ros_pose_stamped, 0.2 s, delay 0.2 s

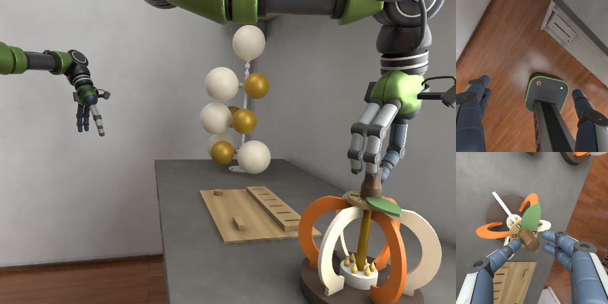R 481 -644 1000, -36 1 -93, -93 2 36, 34, tips 0 -26 146, 12 25 146, -12 24 146. L 346 281 946, 11 -1 -99, 14 -99 2, 126, tips 0 75 145, 12 -74 147, -12 -74 147. Camera 44 -842 1098, 62 76 -19, 78 -63 5
right_pose: {position: {x: 0.4810, y: -0.6436, z: 1.0005}, orientation: {x: 0.689, y: -0.701, z: -0.132, w: 0.130}}
right_gripper: {position: 0.0335}
right_thumb: {thumb_x: 0.0000, thumb_y: -0.0261, thumb_z: 0.1455}
right_index: {index_x: 0.0115, index_y: 0.0246, index_z: 0.1465}
right_middle: {middle_x: -0.0115, middle_y: 0.0245, middle_z: 0.1464}
left_pose: {position: {x: 0.3456, y: 0.2807, z: 0.9456}, orientation: {x: 0.996, y: 0.071, z: 0.052, w: 0.008}}
left_gripper: {position: 0.1261}
left_thumb: {thumb_x: 0.0000, thumb_y: 0.0752, thumb_z: 0.1454}
left_index: {index_x: 0.0115, index_y: -0.0741, index_z: 0.1465}
left_middle: {middle_x: -0.0115, middle_y: -0.0741, middle_z: 0.1465}

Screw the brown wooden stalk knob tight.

right_pose: {position: {x: 0.4810, y: -0.6408, z: 1.0003}, orientation: {x: 0.945, y: -0.273, z: -0.052, w: 0.175}}
right_gripper: {position: 0.0334}
right_thumb: {thumb_x: 0.0000, thumb_y: -0.0262, thumb_z: 0.1456}
right_index: {index_x: 0.0115, index_y: 0.0251, index_z: 0.1471}
right_middle: {middle_x: -0.0115, middle_y: 0.0248, middle_z: 0.1465}
left_pose: {position: {x: 0.3453, y: 0.2808, z: 0.9458}, orientation: {x: 0.996, y: 0.070, z: 0.052, w: 0.008}}
